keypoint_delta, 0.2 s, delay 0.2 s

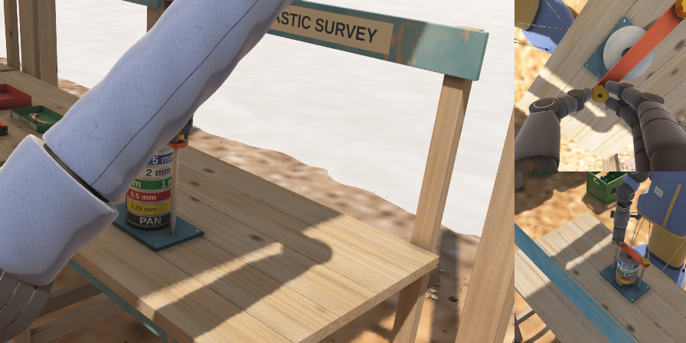R -138 392 1229, -1 100 0, 10 0 100, 21, tips 0 -25 176, 15 17 178, -15 19 178. Base. Camera 652, 3 36 93, 100 -9 0

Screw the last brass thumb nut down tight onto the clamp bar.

R502496499509501496493500507t500496500i500504500m500504500 B500500500
